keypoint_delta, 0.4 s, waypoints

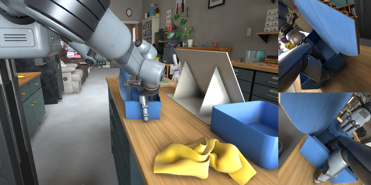R 19 280 671, 1 100 3, -10 -3 99, 89, tips 17 -3 124, 28 98 125, 6 106 124, -17 95 121. L 15 246 847, 2 100 7, 21 -7 98, 4, tips 23 -26 124, 24 -49 119, 6 -44 75, -13 -40 67. Base. Camera 1096, 0 27 96, 100 1 0

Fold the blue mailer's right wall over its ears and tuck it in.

R500508500497498510500503481t500505501i500498500m500495501r500500500 L504484523491502452496494461t500491498i500495504m500500500r500500500 B500500500
